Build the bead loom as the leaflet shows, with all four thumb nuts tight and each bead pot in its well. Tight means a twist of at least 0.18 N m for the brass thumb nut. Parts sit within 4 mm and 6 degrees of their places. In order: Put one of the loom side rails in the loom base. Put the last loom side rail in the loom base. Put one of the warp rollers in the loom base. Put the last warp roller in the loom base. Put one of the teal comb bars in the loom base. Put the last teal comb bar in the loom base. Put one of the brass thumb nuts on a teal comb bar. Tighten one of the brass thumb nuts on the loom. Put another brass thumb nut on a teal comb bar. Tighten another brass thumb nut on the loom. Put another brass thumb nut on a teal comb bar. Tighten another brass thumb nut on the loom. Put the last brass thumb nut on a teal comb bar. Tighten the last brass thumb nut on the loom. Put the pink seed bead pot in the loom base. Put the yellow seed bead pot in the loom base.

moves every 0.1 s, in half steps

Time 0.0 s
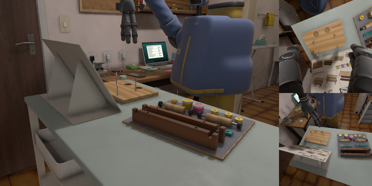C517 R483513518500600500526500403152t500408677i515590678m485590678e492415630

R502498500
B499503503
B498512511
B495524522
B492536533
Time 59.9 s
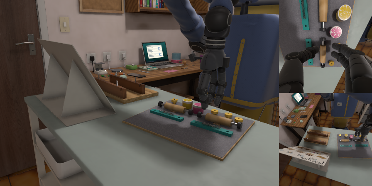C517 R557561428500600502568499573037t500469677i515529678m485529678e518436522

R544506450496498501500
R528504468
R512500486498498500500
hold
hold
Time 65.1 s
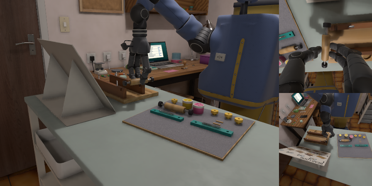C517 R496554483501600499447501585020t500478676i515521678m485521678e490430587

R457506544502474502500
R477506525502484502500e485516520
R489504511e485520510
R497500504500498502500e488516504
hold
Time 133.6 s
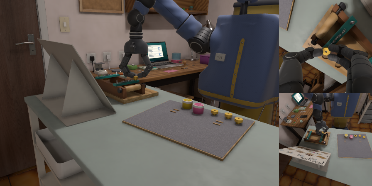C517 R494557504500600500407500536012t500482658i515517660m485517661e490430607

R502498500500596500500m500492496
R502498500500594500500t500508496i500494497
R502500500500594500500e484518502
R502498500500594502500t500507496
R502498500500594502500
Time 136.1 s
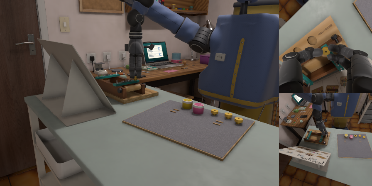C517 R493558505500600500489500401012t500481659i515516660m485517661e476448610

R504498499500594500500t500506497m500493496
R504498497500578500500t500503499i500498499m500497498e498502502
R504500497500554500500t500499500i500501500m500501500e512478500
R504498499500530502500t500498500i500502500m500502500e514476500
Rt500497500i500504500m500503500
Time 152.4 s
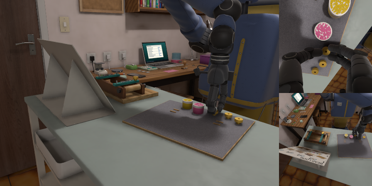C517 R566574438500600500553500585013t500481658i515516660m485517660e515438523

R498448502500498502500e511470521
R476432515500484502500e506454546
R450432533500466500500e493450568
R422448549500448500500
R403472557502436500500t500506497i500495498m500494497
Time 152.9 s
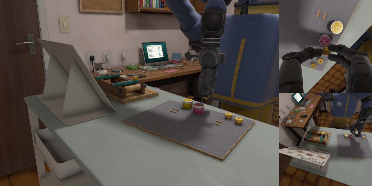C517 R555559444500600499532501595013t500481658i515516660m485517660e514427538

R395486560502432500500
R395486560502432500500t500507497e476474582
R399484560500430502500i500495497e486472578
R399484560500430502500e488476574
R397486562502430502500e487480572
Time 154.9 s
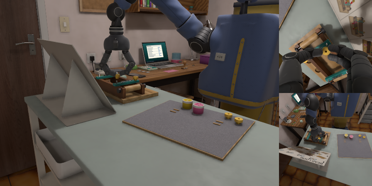C517 R473552491500600500400500503013t500481658i515516660m485517660e494425594

hold
hold
hold
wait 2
R502498498
R501498494e489514493
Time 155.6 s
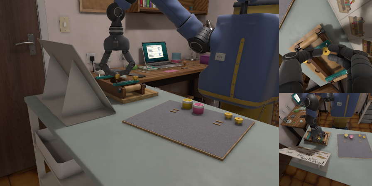C517 R473552491500600500400500504013t500481658i515516660m485517660e494425594

R503498490e483520492
R502500488e483522492
R500500488e485520490
R501500492e483520494
R501500496e482522498
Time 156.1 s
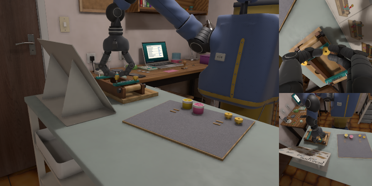C517 R473553488500600500400500504013t500481658i515516660m485517660e491429593

R502502500e480524501
R504504499e478526501
R504506499e482522500
R502510500e488518498
R502508500
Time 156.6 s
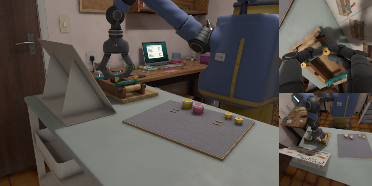C517 R473556488500600500400500504013t500481658i515516660m485517660e487434593

R504506499
R504506499
R502504500
R502496500t500505498m500495498
Rt500506497i500495498m500494497
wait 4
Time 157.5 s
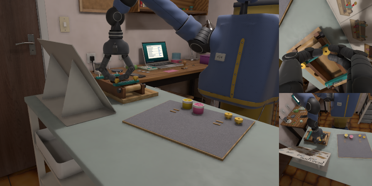C517 R473557488500600500400500504013t500481658i515516660m485517660e486434593

R502498500500542502500t500505497i500496498m500495497e478528503
R502498500500582502500t500504498m500496498
R502498500500598500500t500505497m500495497
R502498500500600500500t500506497i500495498m500494497
R502498500500600500500e484526500
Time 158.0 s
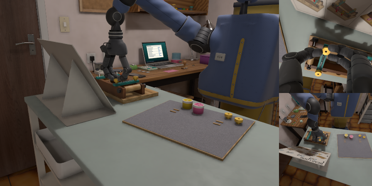C517 R472557488500600500430500572013t500481658i515516660m485517660e481441594

R502498500500598500500
R502498500500598500500
R502498500500600500500e484524500
R502498500500600502500
R502498500500598502500
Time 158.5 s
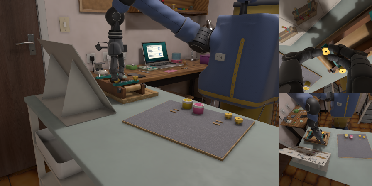C517 R472557488500600500507500600013t500481658i515516660m485517660e477447595

R502498500500598500500e486524502
R502498500500600500500
R502498500500600500500
R502498500500598500500e488522502
R502498500500598500500
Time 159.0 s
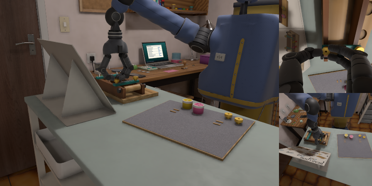C517 R472557488500600500589500546013t500481658i515516660m485517660e474452596

R502498500500596500500e488520502
R502498500498594500500
R502498500498592502500e496506503
R502498500500592500500e500502498
R504498499500590500500e500502498
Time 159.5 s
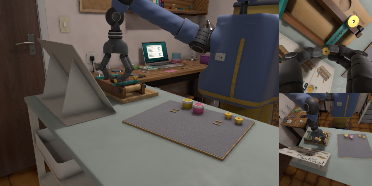C517 R472557489500600500595500469013t500481658i515516660m485517660e473455596

R502498500500588500500e508486499
R502498500500588500500
R502498500500590500500e496508501
R502498500500592500500
R502498500500590500500e490518501
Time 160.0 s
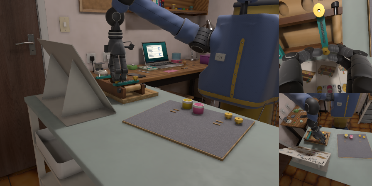C517 R472557489500600500532500405013t500481658i515516660m485517660e473455596

R502498498498588500500e502494502
R502498500500590502500e508486499
R502498500500592502500
R502498500500594500500e492516501
R502498500498594500500
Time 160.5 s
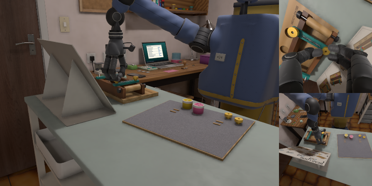C517 R473557489500600500450500414013t500481658i515516660m485517660e473455596

R502498500498584500500t500503499i500498499m500497499e494510501
R502498500500558500500t500501500i500499500m500499500e506488499
R502498500500534500500t500499500i500501500m500501500e512480496
Rt500497500i500503500m500503500
Rt500496500i500504500m500504500
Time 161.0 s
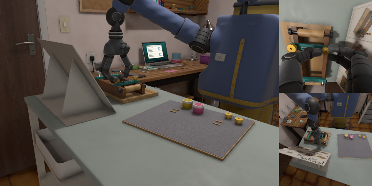C517 R472557489500600500421500439016t500479658i515517660m485518661e474453596

Rt500497500i500505500
Rt500499500
Ri500502500
hold
R504496499
hold
R504496499
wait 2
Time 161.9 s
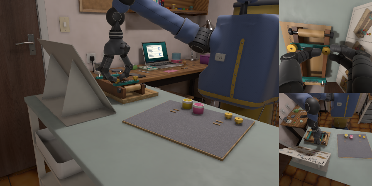C517 R473557489500600500421500439021t500477658i515521660m485521661e474452596

R504496499500486500500e510482497
R502496500500466500500e519464493
R502494500500438502500
R502498500500416502500e514480496
R500498500500406500500
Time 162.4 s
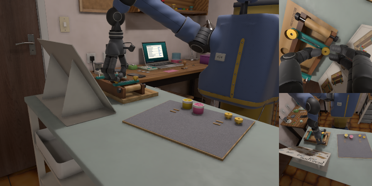C517 R472557489500600500462500408021t500477658i515521660m485521661e478446595

R500496502500404500500e512482496
R502496500500404500500
R502496500500408500500e502498498
R502498500500410500500
R502498500500408500500
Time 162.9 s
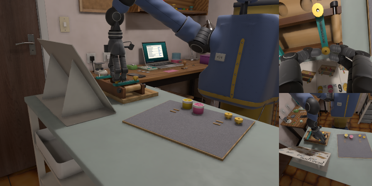C517 R472557489500600500547500411021t500477658i515521660m485521661e481442595

R502498500500404502500e513480490
R502496500502402502500
R504494497500402500500e517478490
R502498498500402500500
R502498500500402500500
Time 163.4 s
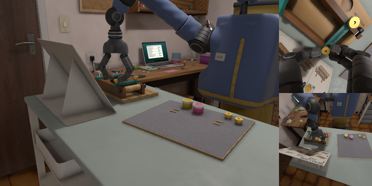C517 R472557488500600500597500474021t500477658i515521660m485521661e485436593

R504498497500400500500e517480490
R502498500500400500500
R504494497500402500500e521476489
R504496497500402500500
R504496499500402502500
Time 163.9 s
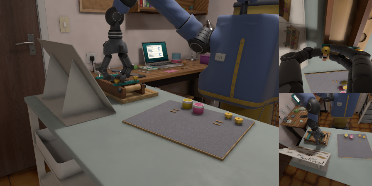C517 R472557488500600500578500562021t500477658i515521660m485521661e491429590

R502498500500402502500e521476487
R504498499500400500500
R504496499500400500500e524476487
R504496499500402500500
R504496499500404500500
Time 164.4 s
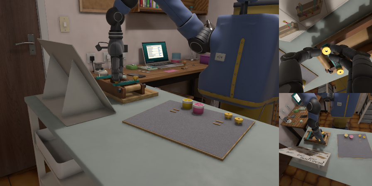C517 R472557488500600500487500599021t500477658i515521660m485521661e498422587

R504496501500404500500
R504498501500404500500e511490490
R504498499500406500500e501498496
R502498502500406500500e496504499
R502498502500406500500e494506501
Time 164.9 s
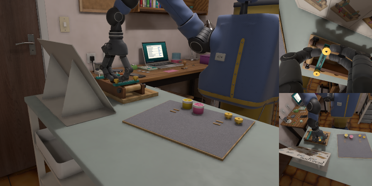C517 R473557488500600500415500552021t500477658i515521660m485521661e501419585

R504498501500406500500t500502500i500498500m500498499e494506499
R504500501500424500500t500505500i500495500m500494499e488512502
R502498500500450500500e479520507
R502498500500474500500t500504500i500495500m500495500e479520507
R504498499t500499500i500499500m500499500
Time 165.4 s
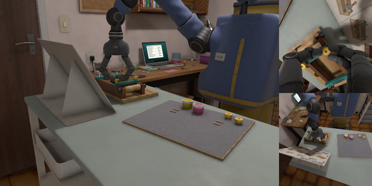C517 R473557488500600500400500504013t500481659i515517660m485517660e498421587

Rt500504498i500497498m500496498
Rt500508495i500493496m500493496
Rt500509495m500492495
R504498497500530500500t500509495i500491495m500491495e461540511
R504498497500570500500t500509496i500491496e438564522
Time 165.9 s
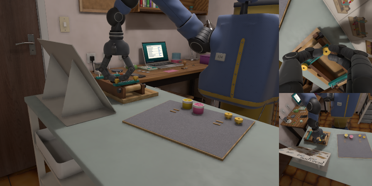C517 R473557488500600500402500519013t500482658i515517660m485518660e495424589

R502498498500594500500t500508496i500491496
R502498498500602500500i500492496m500491496
R502498498500602500500t500507496
R502498498500602500500e474532505
R502498498500602500500m500492496
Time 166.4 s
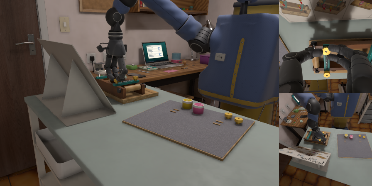C517 R472557488500600500457500590013t500482658i515517660m485517661e486434592

R502498498500602502500
R502498500500602502500t500507497i500493497e480528505
R502498500500602500500
R502498500498600500500e480526505
R502498500500598500500
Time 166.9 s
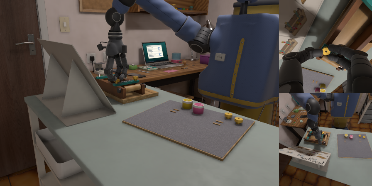C517 R472557488500600500548500588013t500482658i515516661m485517661e481441594

R504498499500598500500
R504498499500596500500e484526502
R504498499500596500500
R504498499500596500500t500506497
R504498499500596500500m500493496e486524502
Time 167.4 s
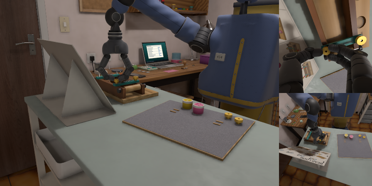C517 R472557488500600500597500525012t500481658i515516661m485517661e477447595

R504498499500596500500
R504498499500596502500e488522502
R504498499500596500500
R504498499500596500500e486522504
R504498499500596500500
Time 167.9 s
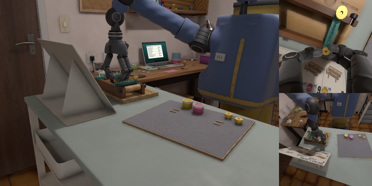C517 R472557489500600500574500432013t500481658i515516660m485517661e474452596

R504498499500596500500e488520502
R504498499498596500500
R504498499498594500500e492516501
R504498499500592500500e506490497
R504498497500590500500e508488497
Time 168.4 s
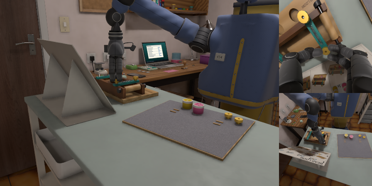C517 R472557489500600500495500400013t500481658i515516660m485517660e473454596

R504498497500590500500
R504498499498592500500e490520501
R504498499498590500500t500505498i500496498m500495498e492514501
R504498499500568500500t500501499i500499499m500499499e502496500
R504498499500540500500t500499500i500501500m500501500e508484497
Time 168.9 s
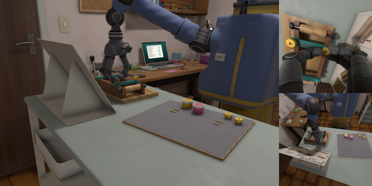C517 R473557489500600500429500430013t500481658i515516660m485517660e473454596

R504498499500518502500t500497500i500503500m500503500
Rt500496500i500504500m500504500
Rt500497500
R502498500t500499500i500503500
hold
hold
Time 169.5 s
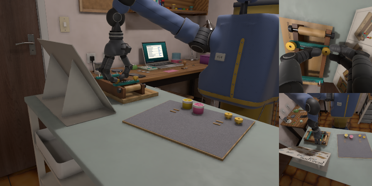C517 R473558489500600500426500433021t500477658i515520661m485521661e474452596

R502496500500490500500e506488501
R502494500500476500500e518468500
R504492499500450500500e522466497
R504494499500422500500e516476498
R500496502500408500500
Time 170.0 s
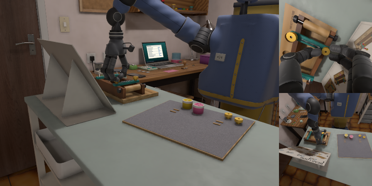C517 R473557488500600500455500411021t500477658i515521661m485521661e478445595

R500498502500404500500e510482499
R502498500500404500500
R502496500500408500500e502498498
R502496500500412500500
R500498500500410500500
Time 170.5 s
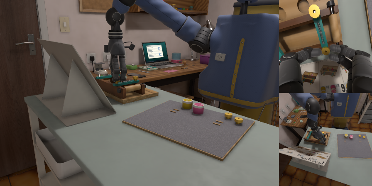C517 R472557489500600500532500405021t500477658i515521661m485521661e480442595

R502498498500406502500e513482490
R502496498500404502500
R504494497500402500500e515478492
R502498500502402500500
R502498500500402500500e517480490
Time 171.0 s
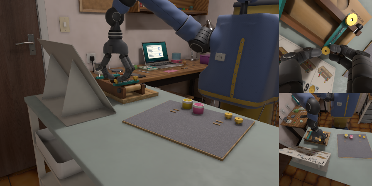C517 R472557488500600500597500474021t500477658i515521661m485521661e485436593

R502498498500404500500
R502496500500404500500
R504496497500402500500e519478489
R504496497500402500500
R504496499500402502500e521476487
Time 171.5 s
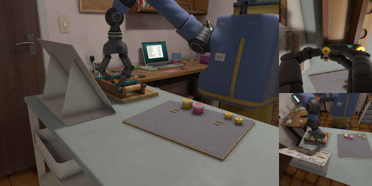C517 R472557488500600500584500554021t500477658i515521661m485521661e490429590

R504496499500402500500
R504498499500400500500e522476487
R502498500500398500500
R504496499500398500500e524476487
R504496499500400500500
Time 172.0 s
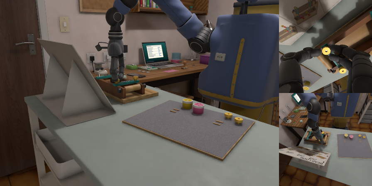C517 R472557488500600501497499600021t500477658i515521661m485521661e498422587

R504496501500400500500
R504498501500402500500e509492495
R504498499498402500500e498502500
R502498502500404500500e494506503
R502498502500406500500e494506501
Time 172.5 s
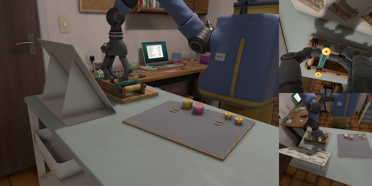C517 R473557488500600500418500558021t500477658i515521661m485521661e501419586

R504500501500408500500t500503500i500497499m500497499e494506499
R504498501500426500500t500506500i500494499m500494499e486512504
R504498499500452500500e479520507
R502498500500476500500i500495500m500499500
Rt500500499i500500499m500499499e488512500
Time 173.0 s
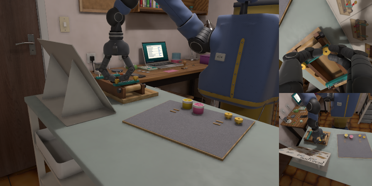C517 R473557488500600500400500505013t500481659i515517660m485518660e499421587

Rt500505497i500496498m500495498
Rt500508495i500493496m500491496
R502498500500504500500t500510495i500492496m500491496
R504498497500534500500t500509495i500493496e459542513
R502498498500574500500t500508496i500494497m500492497e438564522
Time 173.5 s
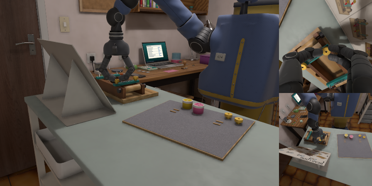C517 R473557488500600500400500507013t500481658i515516660m485518660e495424589

R500498498500596500500i500493496m500491495
R502498498500602500500m500492496
R502498498500602500500i500494497
R502498498500600500500t500507496e476530505
R502498500500600500500
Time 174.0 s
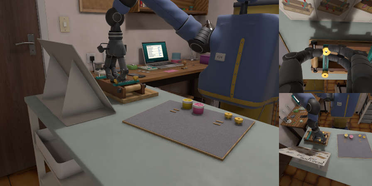C517 R472557488500600500443500582013t500481658i515516660m485518660e486435592

R502498500500602502500
R502498500500602502500m500493496e480528503
R502498500500600500500
R502498500500600500500e480528505
R502498500500598500500
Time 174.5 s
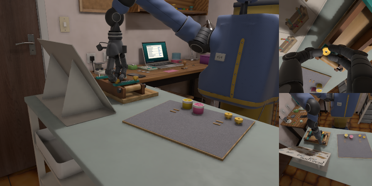C517 R472557488500600500533500594013t500481658i515516660m485518660e481441594

R504498499500596500500e482526502
R504498499500596500500
R504498499500596502500e486524502
R504498499500596500500
R504498499500596500500e486524502
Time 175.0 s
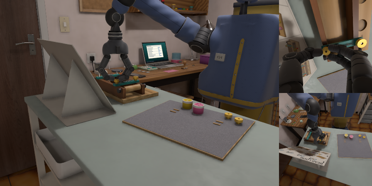C517 R472558488500600500595500532013t500481658i515516660m485518660e477447595

R504498499500596500500
R504498497500596500500e486522502
R504498497500596500500
R504498497500596500500e488520500
R504498497500596500500
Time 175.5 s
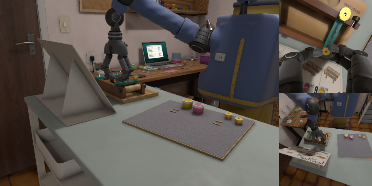C517 R472558489500600500579500438013t500481658i515516660m485518660e474452596

R504498497500596500500
R504498497500596500500e490520501
R504498497500596502500e496508501
R504498497500592502500e506490499
R504498497500590500500e504492499
